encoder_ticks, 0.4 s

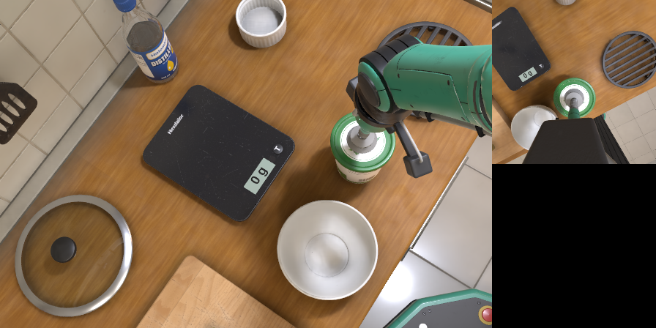R joints 71 44 10 92 1 27 -1, 228 -469 108, 5 -11 -99, -94 -33 -1, 40. Torso joints 913. Camera 353 -177 965, 6 -32 -95, -98 18 -12
2852,2548,2164,3092,2065,2355,2035,40,913

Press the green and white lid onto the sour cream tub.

2844,2534,2158,3094,2063,2373,2045,40,913
